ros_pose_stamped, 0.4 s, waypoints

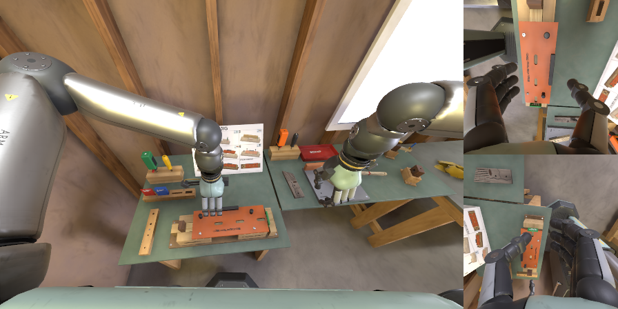R 380 -288 1210, 0 -1 -100, -96 -29 0, 30, tips 0 -25 145, 23 23 146, 0 23 146, -23 23 146. L 397 70 1110, -6 3 -100, 100 5 -6, 84, tips 0 56 145, 23 -46 147, 0 -46 147, -23 -45 147. Base. Camera 134 -1 1648, 68 1 -74, 1 -100 0
right_pose: {position: {x: 0.3797, y: -0.2877, z: 1.2096}, orientation: {x: 0.804, y: -0.594, z: 0.002, w: 0.003}}
right_gripper: {position: 0.0297}
right_thumb: {thumb_x: 0.0000, thumb_y: -0.0248, thumb_z: 0.1446}
right_index: {index_x: 0.0230, index_y: 0.0231, index_z: 0.1463}
right_middle: {middle_x: 0.0000, middle_y: 0.0226, middle_z: 0.1464}
right_ring: {ring_x: -0.0230, ring_y: 0.0229, ring_z: 0.1465}
left_pose: {position: {x: 0.3970, y: 0.0699, z: 1.1097}, orientation: {x: -0.688, y: -0.725, z: 0.009, w: 0.032}}
left_gripper: {position: 0.0839}
left_thumb: {thumb_x: 0.0000, thumb_y: 0.0555, thumb_z: 0.1454}
left_index: {index_x: 0.0230, index_y: -0.0461, index_z: 0.1469}
left_middle: {middle_x: 0.0000, middle_y: -0.0461, middle_z: 0.1468}
left_ring: {ring_x: -0.0230, ring_y: -0.0448, ring_z: 0.1467}
base: {forward: 0.0000, left: 0.0000, turn_left: 0.000}

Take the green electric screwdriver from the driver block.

right_pose: {position: {x: 0.3800, y: -0.2868, z: 1.2096}, orientation: {x: 0.803, y: -0.596, z: 0.001, w: 0.003}}
right_gripper: {position: 0.0298}
right_thumb: {thumb_x: 0.0000, thumb_y: -0.0251, thumb_z: 0.1447}
right_index: {index_x: 0.0230, index_y: 0.0232, index_z: 0.1462}
right_middle: {middle_x: 0.0000, middle_y: 0.0228, middle_z: 0.1462}
right_ring: {ring_x: -0.0230, ring_y: 0.0233, ring_z: 0.1463}
left_pose: {position: {x: 0.4523, y: 0.1488, z: 1.1107}, orientation: {x: -0.694, y: -0.719, z: 0.031, w: 0.025}}
left_gripper: {position: 0.0623}
left_thumb: {thumb_x: 0.0000, thumb_y: 0.0412, thumb_z: 0.1455}
left_index: {index_x: 0.0230, index_y: -0.0383, index_z: 0.1469}
left_middle: {middle_x: 0.0000, middle_y: -0.0373, middle_z: 0.1468}
left_ring: {ring_x: -0.0230, ring_y: -0.0375, ring_z: 0.1467}
base: {forward: 0.0001, left: -0.0001, turn_left: 0.000}
